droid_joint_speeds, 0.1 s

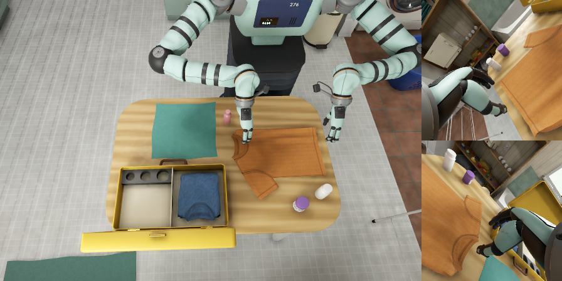R joints 66 56 -59 121 74 -102 108, 494 -146 131, 0 0 -100, 100 -1 0, 51, tips 12 8 104, 18 71 105, 3 71 106. L joints 62 56 -55 121 73 -103 105, 496 149 131, 0 0 -100, -100 1 0, 51, tips 12 -8 105, 18 -71 105, 3 -71 105. Torso joints 238. Base. Camera 960 -288 981, -46 2 -89, 3 100 1

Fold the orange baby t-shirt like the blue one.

[0.01, -0.04, -0.01, -0.04, -0.01, 0.00, -0.01, 0.37, 0.000, 0.000, 0.000, 0.000, 0.000, 0.000, 0.000, 0.000, 0.000, 0.00, 0.02, 0.02, -0.06, 0.03, 0.06, -0.09, 0.36, 0.000, 0.000, 0.000, 0.000, 0.000, 0.000, 0.000, 0.000, 0.000, 0.000, 0.000, 0.000, 0.00]
